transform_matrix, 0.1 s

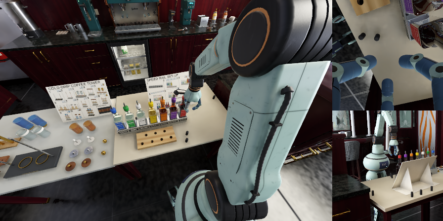R 394 -134 1026, 0 0 -100, 52 -86 -1, 36, tips 0 -26 146, 23 13 147, -23 13 146. Base. Camera 39 179 1552, 58 -26 -77, -41 -91 0
matrix: 0.857 0.515 -0.002 0.394 0.515 -0.857 0.005 -0.134 0.001 -0.005 -1.000 1.026; gripper: 0.036; thumb: 0.000 -0.026 0.146; index: 0.023 0.013 0.147; middle: -0.023 0.013 0.146
base: 0.000 0.000 0.000

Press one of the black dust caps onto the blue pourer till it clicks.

matrix: 0.857 0.515 -0.005 0.374 0.515 -0.857 0.006 -0.133 -0.002 -0.008 -1.000 0.969; thumb: 0.000 -0.025 0.146; index: 0.022 0.013 0.146
